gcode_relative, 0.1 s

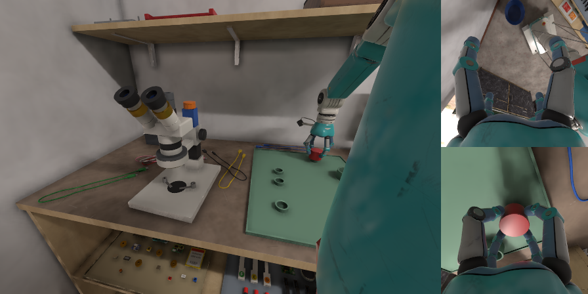R 182 -798 49, 0 0 -100, -78 -63 0, 47, tips 0 -31 123, 30 0 123, 0 30 123, -30 0 123. L 373 302 486, -5 0 -100, 28 -96 -2, 126, tips 0 73 123, 73 0 123, 0 -73 123, -73 0 123. Base. Head -53 24. Camera 132 -74 342, 55 -73 -41, -80 -61 0

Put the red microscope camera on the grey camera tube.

T1 G91 G1 X0.0 Y0.0 Z0.0 A0.0 B0.0 C0.0 S29.6
T1 M100 (thumb) 0.0 4.6 -1.7
T1 M100 (index) -6.4 0.0 -2.6
T1 M100 (middle) 0.0 -4.2 -3.1
T1 M100 (ring) 4.9 0.0 -2.7
